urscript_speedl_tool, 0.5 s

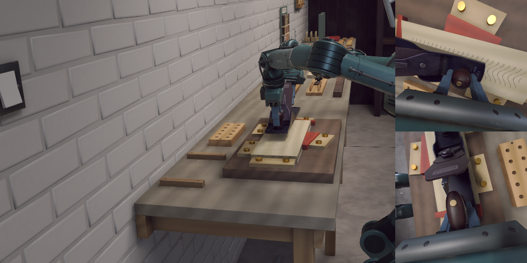R 309 402 1793, -13 90 -42, -95 1 30, 24. L 237 408 1572, 9 97 21, -28 23 -93, 39. Base. Camera 523, -2 27 96, 100 6 0

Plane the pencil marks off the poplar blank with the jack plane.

speedl(in_tool([-0.004, -0.002, -0.003, 0.00, 0.00, 0.01]), a=5) # right
rq_move(255) # right
speedl(in_tool([0.000, -0.006, 0.001, 0.00, 0.00, 0.00]), a=5) # left
rq_move(255) # left
set_base([0.000, 0.000, 0.000])
